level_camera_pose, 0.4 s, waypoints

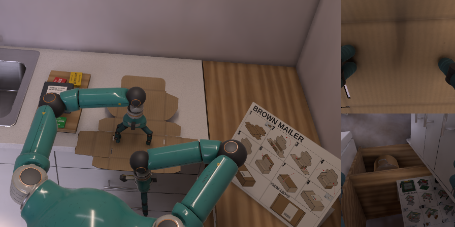R 38 1369 987, 13 98 16, -1 -16 99, 126, tips 0 -75 145, 12 74 147, -12 73 147. L -23 1318 1206, 0 100 1, 99 0 -11, 101, tips 0 59 145, 12 -59 146, -12 -60 146. Base. Camera 2246, 6 69 72, 100 -9 0
R510842497513598516499484599126t500500500i500500500m500500500 L494829551500600501599500489101t500500500i500500500m500500500 B500500500

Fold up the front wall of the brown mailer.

R509830503507598516500484599126t500501500i500501499m500501500 L494833551500600500599500489099t500500501i500501501m500504502
